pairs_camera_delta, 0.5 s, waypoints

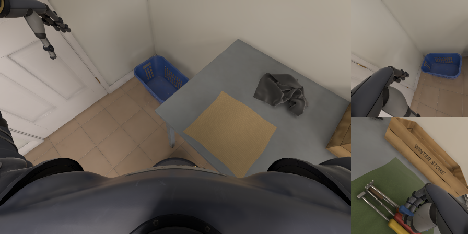R 672 451 405, 0 41 91, 61 -72 32, 11, tips 15 33 124, 21 59 125, 4 58 125, -13 57 122, -28 55 110. L -357 -234 422, 0 41 91, 0 91 -41, 96, tips 15 12 123, 21 -106 124, 4 -106 125, -13 -107 122, -28 -104 102. Base. Head 0 66. Camera 597, 0 -41 -91

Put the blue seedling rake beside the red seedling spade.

R: position x=+0 y=+0 z=+0 grip=+2 thumb thumb_x=+0 thumb_y=-1 thumb_z=+0 index index_x=+0 index_y=+1 index_z=+0 middle middle_x=+0 middle_y=+1 middle_z=+0 ring ring_x=+0 ring_y=+1 ring_z=+0 little little_x=+0 little_y=+1 little_z=+0 | L: position x=+0 y=+0 z=+0
